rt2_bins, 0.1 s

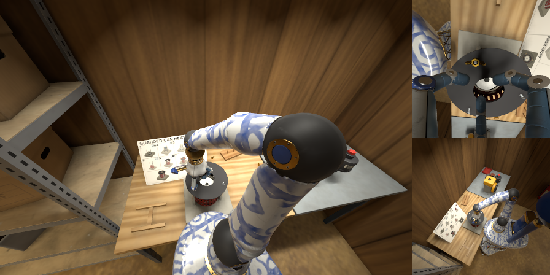R 335 -23 268, 0 0 -100, 77 -64 0, 43, tips 0 -30 133, 25 15 133, -25 14 133. Base. Camera 13 110 842, 65 -36 -67, -49 -87 0

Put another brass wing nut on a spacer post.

0 129 109 128 128 128 121 148 128 128 128 128 128 128 128 128 128 128 128 128
